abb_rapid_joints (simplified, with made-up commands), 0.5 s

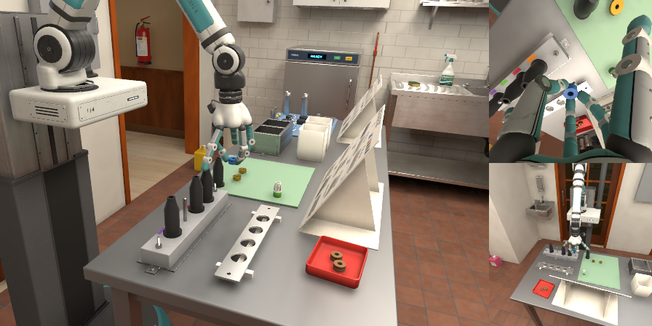R joints -8 24 121 0 31 8, 520 63 1009, 7 1 -100, 100 0 7, 22, tips 0 -19 147, 109 -35 133, 12 16 147, -11 15 147, -105 -34 136. Torso joints 798. Base. Camera 837 -796 1348, -29 89 -36, 94 33 4
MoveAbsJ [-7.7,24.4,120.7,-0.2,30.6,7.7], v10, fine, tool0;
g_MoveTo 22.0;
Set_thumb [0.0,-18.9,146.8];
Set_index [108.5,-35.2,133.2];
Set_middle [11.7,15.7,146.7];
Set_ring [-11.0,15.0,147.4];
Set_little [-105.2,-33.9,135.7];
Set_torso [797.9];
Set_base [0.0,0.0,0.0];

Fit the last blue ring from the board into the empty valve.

MoveAbsJ [7.6,18.8,126.5,1.2,30.6,-8.8], v300, fine, tool0;
g_MoveTo 7.1;
Set_thumb [0.0,-15.9,145.4];
Set_index [108.5,-35.3,133.4];
Set_middle [10.6,14.7,146.0];
Set_ring [-9.1,12.0,145.8];
Set_little [-105.1,-33.8,135.8];
Set_base [-0.1,0.0,0.0];
